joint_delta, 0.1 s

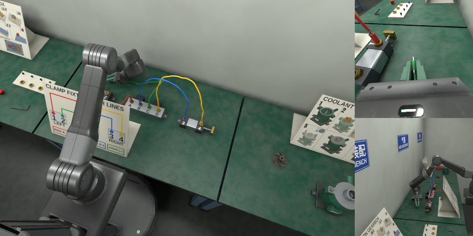R joints -6 75 53 59 76 53, 635 214 21, -21 81 -55, 97 25 0, 12. Torso joints 531. Base. Camera 36 -381 1088, 42 12 -90, 33 -94 3

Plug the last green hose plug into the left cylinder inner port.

R490457521467492557488
